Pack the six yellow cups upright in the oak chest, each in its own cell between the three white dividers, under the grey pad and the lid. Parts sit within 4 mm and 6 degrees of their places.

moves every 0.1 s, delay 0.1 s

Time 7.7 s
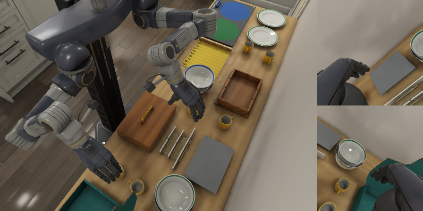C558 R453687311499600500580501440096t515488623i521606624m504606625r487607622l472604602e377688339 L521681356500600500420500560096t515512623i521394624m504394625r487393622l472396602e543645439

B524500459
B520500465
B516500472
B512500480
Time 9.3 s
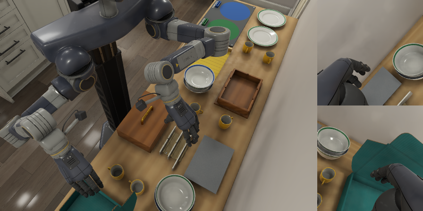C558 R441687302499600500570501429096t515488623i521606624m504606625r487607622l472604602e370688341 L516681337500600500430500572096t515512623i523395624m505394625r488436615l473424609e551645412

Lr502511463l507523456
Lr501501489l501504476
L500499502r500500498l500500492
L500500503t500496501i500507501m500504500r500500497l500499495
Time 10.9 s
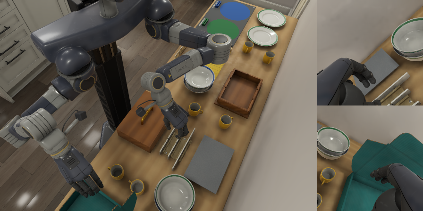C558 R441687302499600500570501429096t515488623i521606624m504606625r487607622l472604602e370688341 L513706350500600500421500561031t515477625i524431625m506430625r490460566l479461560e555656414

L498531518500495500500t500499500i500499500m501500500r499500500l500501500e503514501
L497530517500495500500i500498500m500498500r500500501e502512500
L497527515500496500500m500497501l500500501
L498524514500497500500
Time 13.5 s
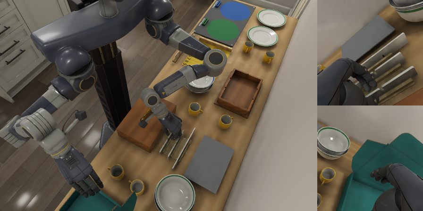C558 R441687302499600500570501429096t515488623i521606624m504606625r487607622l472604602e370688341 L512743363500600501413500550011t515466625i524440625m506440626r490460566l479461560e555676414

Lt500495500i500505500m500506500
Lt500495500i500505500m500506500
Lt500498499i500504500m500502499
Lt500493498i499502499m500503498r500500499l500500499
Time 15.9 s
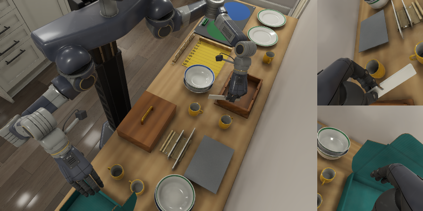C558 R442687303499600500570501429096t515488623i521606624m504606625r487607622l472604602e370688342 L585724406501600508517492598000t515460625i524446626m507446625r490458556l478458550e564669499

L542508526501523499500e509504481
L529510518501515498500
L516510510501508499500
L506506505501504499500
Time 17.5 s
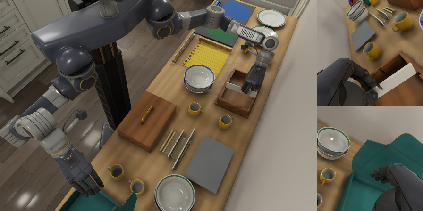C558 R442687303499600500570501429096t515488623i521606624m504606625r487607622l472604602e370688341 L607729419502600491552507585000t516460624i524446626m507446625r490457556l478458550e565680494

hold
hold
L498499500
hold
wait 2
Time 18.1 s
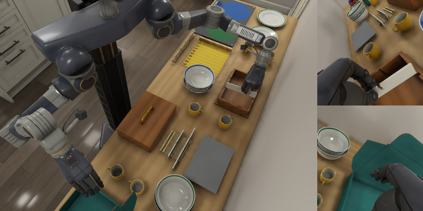C558 R442687303499600500570501429096t515488623i521606624m504606625r487607622l472604602e370688341 L606729419502600491552507585000t516460624i524446626m507446625r490457556l478458550e565680495

L500500502499501501500
L500501502499502501500
L500504501
L499506501
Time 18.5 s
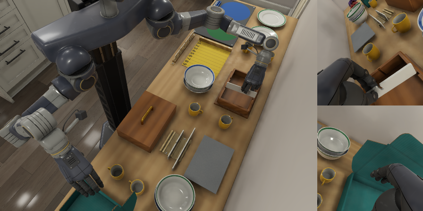C558 R442687303499600500570501429096t515488623i521606624m504606625r487607622l472604602e370688341 L607730420501600490553508584000t516460624i524446626m507446625r490457556l478458550e565681494

L497506501
L497506502e499501501
L498507502500500501500e501500498
L499507501501500502500
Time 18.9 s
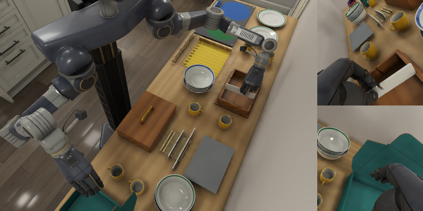C558 R441687303499600500570501429096t515488623i521606624m504606625r487607622l472604602e370688341 L606733420500600490553508584000t516460624i524446626m507446625r490457556l478458550e565682494

L500507500502500503500
L501506499502500504500
hold
L499500500501500501500
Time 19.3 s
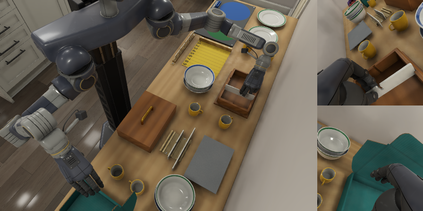C558 R442687302499600500570501429096t515488623i521606624m504606625r487607622l472604602e370688341 L606736420495600493552509585000t516460624i524446626m507446625r490457556l478458550e566682491

L499499501
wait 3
L500500501
hold
L500500500
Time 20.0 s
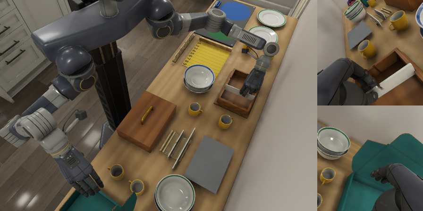C558 R442687303499600500570501429096t515488623i521606624m504606625r487607622l472604602e370688341 L607736420495600493552508585000t516460624i524446626m507446625r490457556l478458550e567682491

hold
hold
L499499501
L499501501
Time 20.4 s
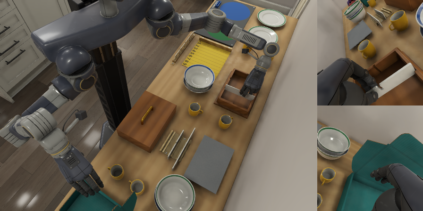C558 R442687303499600500570501429096t515488623i521606624m504606625r487607622l472604602e370688341 L607736420495600493552508585000t516460624i524446626m507446625r490457556l478458550e567682490

L499506501
L499509500
L498510500
L498510501
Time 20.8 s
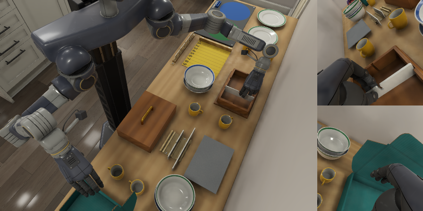C558 R442687303499600500570501429096t515488623i521606624m504606625r487607622l472604602e370688341 L607739419495600493552508585000t516460624i524446626m507446625r490457556l478458550e567684490

L499510501500500499500
L499507501
hold
hold
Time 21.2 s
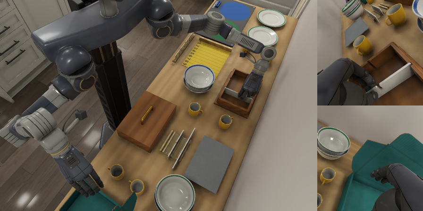C558 R441687303499600500570501429096t515488623i521606624m504606625r487607622l472604602e370688341 L606743420496600493552508585000t516460624i524446626m507446625r490457556l478458550e566686490

Lt501493498i499504499m499504499
L500500500t501500500i500501500m500501500
L500499500t500501500i500498500m500499500
L499497501t500502500i500497500m500497500
L499491501t500503500i500496500m500496500
L498483500t500507500i500493500m500492500r500501502l500501501e502489503
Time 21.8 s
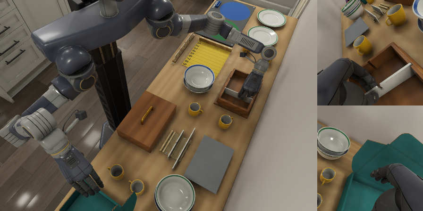C558 R442687303499600500570501429096t515488623i521606624m504606625r487607622l472604602e370688341 L606741420496600494552508585005t516463625i524443626m507443626r490457556l478458550e566685490

L492477496500497500500t499512500i500488500m500487500r500502504l501502505
L484477490500492500500r500501503l500501504
L470483479500484500500r500501506l501502504
L457490470501477499500l500501504e487496526
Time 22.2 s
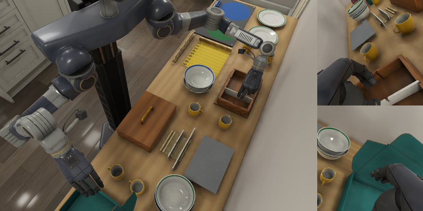C558 R442687303499600500570501429096t515488623i521606624m504606625r487607622l472604602e370688341 L602733416497600493545507589028t515474625i524432626m507431626r490459560l478460555e565682494

L449495465502473499500r500501505l501501504e490488522
L447497463501472500500r500500502l500500502e498475511
L454499468500476500500r500500502l500500502e505460501
L464500476500482500500l500500501e510448488
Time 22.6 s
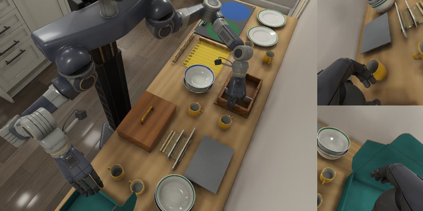C558 R441687303499600500570501429096t515488623i521606624m504606625r487607622l472604602e370688341 L579731399500600495504505600030t515475625i524431626m507430626r490460566l478461559e563671502

L471500480500485500500e511448478
L472500481500485501500
L471500482500485501500
L472500482500485501500
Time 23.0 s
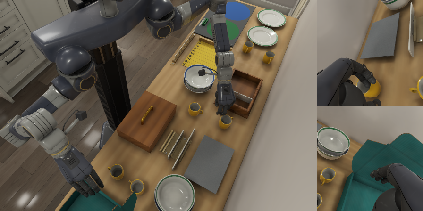C558 R442687302499600500570501429096t515488623i521606624m504606625r487607622l472604602e370688341 L568732392501600496484504599030t515475625i524431626m507430626r490460566l478461560e566655494

L473500482500485500500
L473499480500485500500e512521470
L464500474501480500500e515525450
L453501466501474501500e513530423
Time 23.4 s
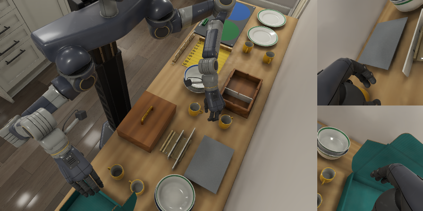C558 R441687303499600500570501429096t515488623i521606624m504606625r487607622l472604602e370688341 L555732383501600498463503593030t515475625i524431626m507430626r490460566l478461560e571657482

Re500501500 L447501461500471500500e503529403
L447503460501470500500e487524394
L450504464501472501500e474519404
L455505470501476501500
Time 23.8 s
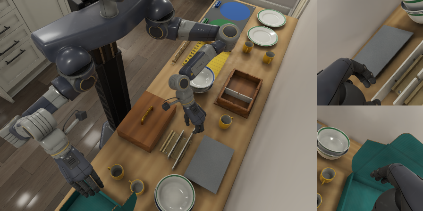C558 R441687302499600500570501429096t515488623i521606624m504606625r487607622l472604602e370689341 L533733366501600499428501569030t515475625i524431626m507430626r490460566l478461560e572669444

L467507480500483500500
L479508489500489500500
L491505496
hold
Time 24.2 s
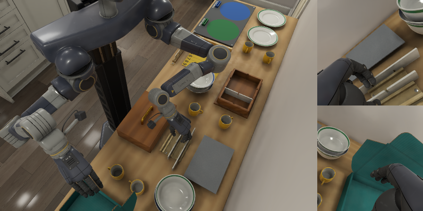C558 R441687302499600500570501429096t515488623i521606624m504606625r487607622l472604602e370688341 L520736357500600500414500551030t515475625i524431626m507430626r490460566l478461560e560675419

L500499501500500500500
L500499501
Lt500496500i500505500m499505500
L501504501t500494500i500507500m499507500
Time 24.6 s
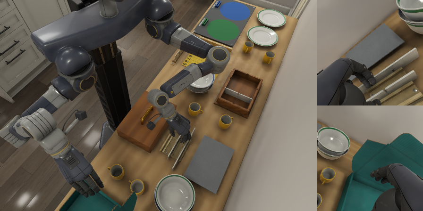C558 R441687302499600500570501429096t515488623i521606624m504606625r487607622l472604602e370688341 L520736357500600500414500550028t515475625i524432626m507432626r490460566l478461560e559676418

L502509501t500494500i500507500m500507500
L502513502t500495499i500507499m500507499e500504501
L501515502499499500500t500495499i500507499m500507499e499505500
L500513501t500496500i499506500m500506500
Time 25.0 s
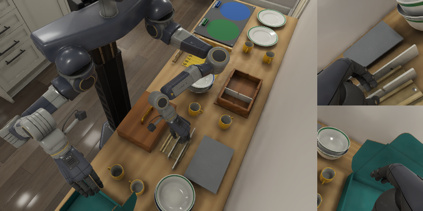C558 R441687302499600500570501429096t515488623i521606624m504606625r487607622l472604602e370688341 L521741357500600500413500550011t515467624i524442625m506441625r490460566l478461560e559678418

L499510501500500500500i499505500m500505500
L500505502t500497500i500505500m500505500
L500501502t500496500i500505500m500505500
Lt500495500
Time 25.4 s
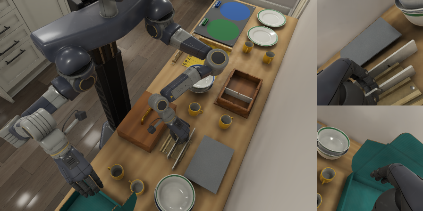C558 R441687302499600500570501429096t515488623i521606624m504606625r487607622l472604602e370688341 L521744357500600500413500550003t515465624i524447626m506447626r490460566l478461560e558680418

Lt500497499i499502499m500502499r500500499
Lt500493497i499503498m499503497r500500497l501499498
L500500501
L500499501t501490497i499506498m499505498r500500497l501500497
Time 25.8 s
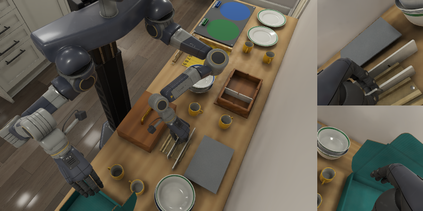C558 R441687302499600500570501429096t515488623i521606624m504606625r487607622l472604602e370688341 L521744357500600500413500550001t515463624i524448625m506448625r490460564l479461558e558680418

L500491501t501486496i498508497m500508497r500500497l500500498
L501481503t502485495r500500497l500500498
L510472510500505500500i498508497r500500497l500500498e514482515
L522468520500511501500r500500497l501499498e524477534
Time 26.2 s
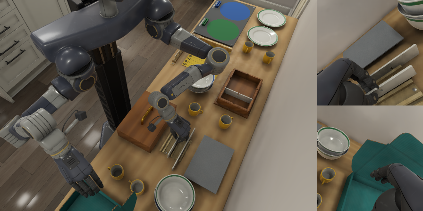C558 R441687302499600500570501429096t515488623i521606624m504606625r487607622l472604602e370688341 L521739358500600500414500551000t515463624i524449625m507448626r490460561l479460555e559678419

L536473531500516501500l501499498e533476559
L546481539500521500500r500499497l500499498e533478582
L550488543500524500500e524482597
L550491543500524500500e509483602
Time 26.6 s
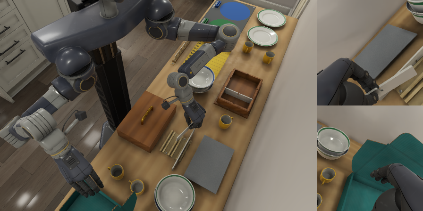C558 R442687302499600500570501429096t515488623i521606624m504606625r487607622l472604602e370688341 L538728371500600500431500572000t515463624i524449625m507448626r491459558l479459553e572668443

L549494543500524500500r499499499l500499499e494483598
L548495541500524500500e483480587
L544496537500521500500e478473565
L539498532500518500500m498508496r500499499l500500499e479478545
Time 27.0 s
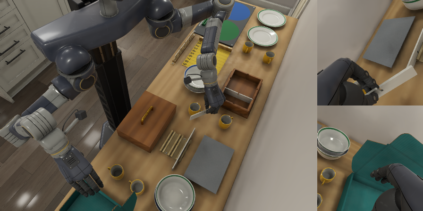C558 R441687303499600500570501429096t515488623i521606624m504606625r487607622l472604602e370688342 L559726389500600501460499592000t515463624i524449625m507448626r490458556l478458552e570660485

L536497529500517500500
L536497529499518500500e484518533
L536498530499518500500e486542529
L537499532500519500500e489547519
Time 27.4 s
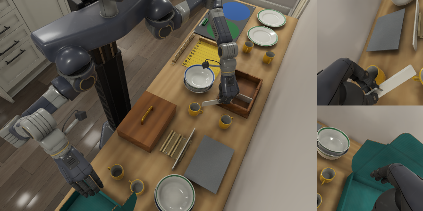C558 R441687302499600500570501429096t515488623i521606624m504606625r487607622l472604602e370688341 L577725404500600500487500599000t515463624i524449626m505449626r490457556l478458551e560663505

L542500537500522500500e493534509
L547500540500524499500e499522499
L549500541500525499500e506514490
L548501541500525499500e513506481
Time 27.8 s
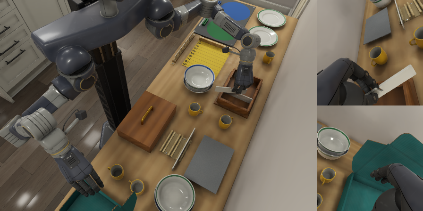C558 R442687303499600500570501429096t515488623i521606624m504606625r487607622l472604602e370689341 L595725418500600500516500599000t515463624i524449626m505449626r490457556l478458551e558673508

L545505538501523499500e517502474
L539507532501520499500e517499471
L526510522501513500500
L514511513501507499500
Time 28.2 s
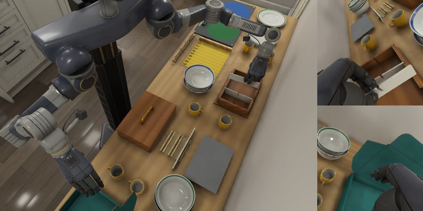C558 R442687303499600500570501429096t515488623i521606624m504606625r487607622l472604602e370688341 L613728434499600499546501589000t515463624i524449626m505449626r490457556l478458551e564675498

L505507506
L500501502501501499500
hold
hold
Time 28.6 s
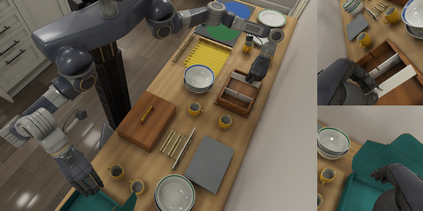C558 R441687303499600500570501429096t515488623i521606624m504606625r487607622l472604602e370689341 L615730436500600500550500587000t515463624i524449626m505449626r490457556l478458551e566676495

L499498500497501497500
L499497499493502495500
L499497500
hold
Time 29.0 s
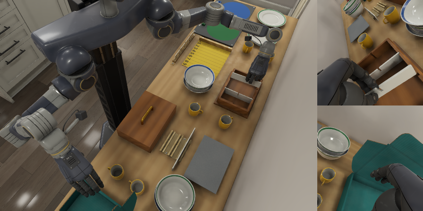C558 R442687303499600500570501429096t515488623i521606624m504606625r487607622l472604602e370689341 L615730435504600494551503586000t515463624i524449626m505449626r490457556l478458551e564677497

hold
Li497509496
hold
L499501501499500500500
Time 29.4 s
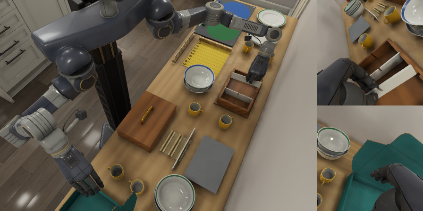C558 R442687302499600500570501429096t515488623i521606624m504606625r487607622l472604602e370688341 L615730435504600494551503586000t515463624i524449625m505449625r490457556l478458551e565677497

L499502501
L499504501
L498506500
L497507501
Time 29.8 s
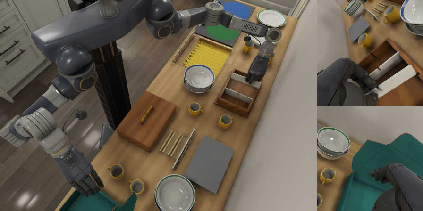C558 R442687303499600500570501429096t515488623i521606624m504606625r487607622l472604602e370688341 L615731435504600493551504586000t515463624i524449625m505449625r490457556l478458551e564678497

L497506502
L498506502
L499507501501500501500
L500507500502500503500
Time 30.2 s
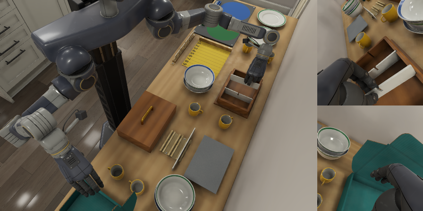C558 R442687303499600500570501429096t515488623i521606624m504606625r487607622l472604602e370688341 L614734435504600493551504586000t515463624i524449625m505449625r490457556l478458551e564680498

L501506498502500504500
hold
hold
L499499501500500500500
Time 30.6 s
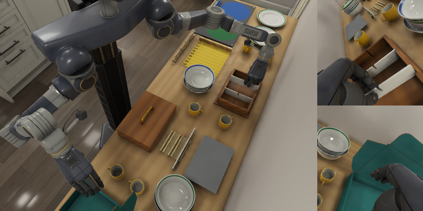C558 R442687302499600500570501429096t515488623i521606624m504606625r487607622l472604602e370688341 L615737435500600495551504586000t515463624i523449625m505449625r490457556l478458551e565681494

hold
hold
L499504500
L500508501e502500497
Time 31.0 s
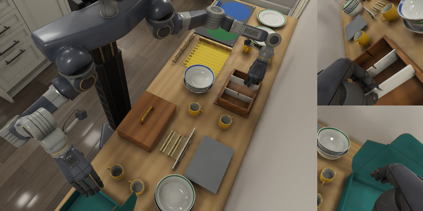C558 R442687303499600500570501429096t515488623i521606624m504606625r487607622l472604602e370688341 L615737435500600495551504586000t515463624i523449625m505449625r490457556l478458551e565681494

L500510501500500501500
L499510501
L499510501
L500508501
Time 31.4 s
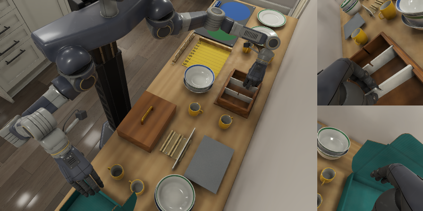C558 R442687303499600500570501429096t515488623i521606624m504606625r487607622l472604602e370688341 L615741435499600495551505586000t515463624i523449625m505449625r490457556l478458551e566682493

L499505500t501485495
hold
hold
hold
L499500501t501489497i498506498m500506497
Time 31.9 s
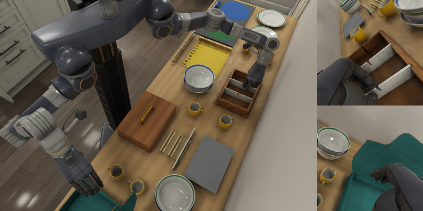C558 R441687303499600500570501429096t515488623i521606624m504606625r487607622l472604602e370688341 L615743435499600495551505586000t515463624i523449625m505449625r490457556l478458551e566683492

Lt500496499i499502499m500502499
L499499501t500501500i500499500m500499500
L499497501t500502500i500498500m500498500
L499490501t500503500i500497500m500497500
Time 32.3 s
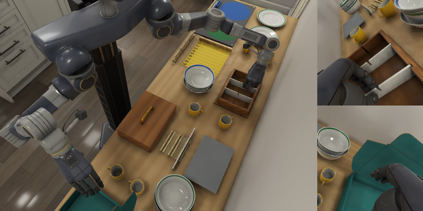C558 R442687303499600500570501429096t515488623i521606624m504606625r487607622l472604602e370689341 L615743435499600495551504586002t514465625i523448626m505448626r490457556l478458551e566683492

L498482499500499500500t500504500i500496500m500496500
L492478494500496500500t500511500i500486500m500486500r500500503l500501504
L484477486500492500500i501486500m500486500r500501503l500501503e494492516
L472480473500486500500t501506500m501490500r500502507l501502506e489493523
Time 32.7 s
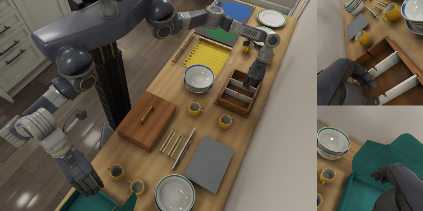C558 R442687303499600500570501429096t515488623i521606624m504606625r487607622l472604602e370688341 L613735433499600496548504588020t514472625i523438625m505438626r490458557l478459553e565681495

L461486462501480500500m501496500r500501504l501501503e487495524
L454491456501477500500l500500503e488495520
L452493454500475500500r500500502l500500502e493489513
L453495455500476500500e500483504
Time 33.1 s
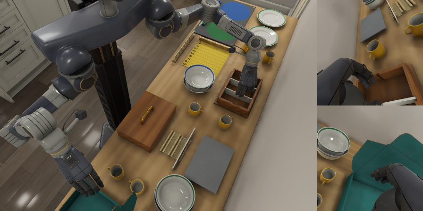C558 R441687303499600500570501429096t515488623i521606624m504606625r487607622l472604602e370688341 L596730416501600497519502598030t515476625i524431625m506431626r490459562l478460557e560678504

L456497458500478500500r500500502e508470493
L460498461500480500500r500500502l501500501e513462484
L463499465500481501500e515464475
L464499467500482501500e516482469
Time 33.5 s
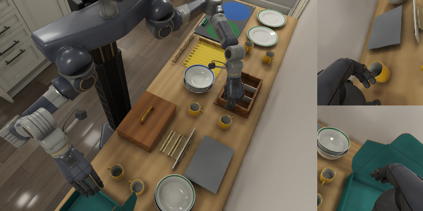C558 R441687302499600500570501429096t515488623i521606624m504606625r487607622l472604602e370688341 L578729398502600499487501599030t515476625i524431625m506431626r490459565l479461559e563665502

Re499500501 L462500465500481501500e517515465
Re500501500 L460500461499479501500e518537455
L459499458499477500500e517533437
L456499455500475500500e514520420
